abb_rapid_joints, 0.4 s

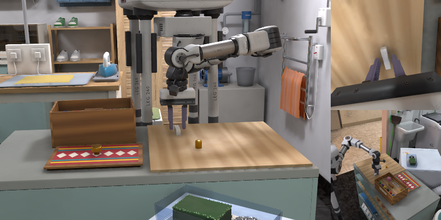R joints -39 105 89 124 77 83 -74, 601 -160 35, -1 0 -100, -18 -98 0, 31. Torso joints 560. Base. Camera 1835 -526 390, -94 25 -23, 26 97 -2
MoveAbsJ [-39.2,104.7,89.1,124.1,76.8,82.7,-73.8], vmax, fine, tool0;
g_MoveTo 30.5;
Set_torso [559.9];
Set_base [0.0,0.0,0.0];

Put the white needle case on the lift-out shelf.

MoveAbsJ [-39.1,104.5,89.6,124.1,77.2,82.4,-73.9], vmax, fine, tool0;
g_MoveTo 2.0;
Set_base [-0.1,0.0,0.0];
